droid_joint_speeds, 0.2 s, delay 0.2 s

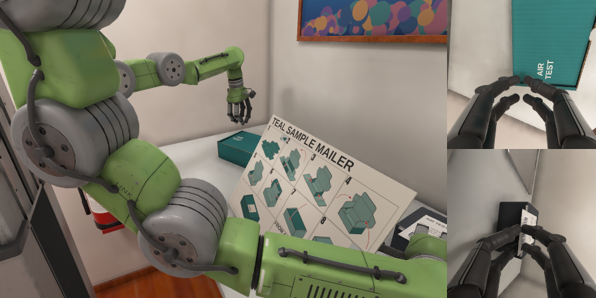R joints 38 -6 36 52 87 -73 -65, 603 -344 79, 82 38 -42, 38 18 91, 0, tips 18 -6 145, 18 6 146, -18 6 146, -18 -5 147. L joints 22 14 64 16 34 -106 31, 598 399 137, 13 4 -99, -94 -33 -13, 4, tips 18 10 147, 18 -10 147, -18 -10 147, -18 10 147. Torso joints 750. Base. Camera 106 -524 490, 36 83 -42, 90 -42 -7

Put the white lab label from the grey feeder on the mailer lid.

[0.02, -0.06, 0.20, 0.12, -0.05, -0.17, 0.31, 1.00, 0.000, 0.000, 0.000, 0.000, 0.000, 0.000, 0.000, 0.008, 0.007, 0.000, 0.000, 0.000, 0.00, 0.00, 0.00, 0.00, 0.00, 0.00, 0.00, 0.97, 0.000, 0.000, 0.000, 0.000, 0.000, 0.000, 0.000, 0.000, 0.000, 0.000, 0.000, 0.000, 0.001, 0.000, 0.000, 0.00]
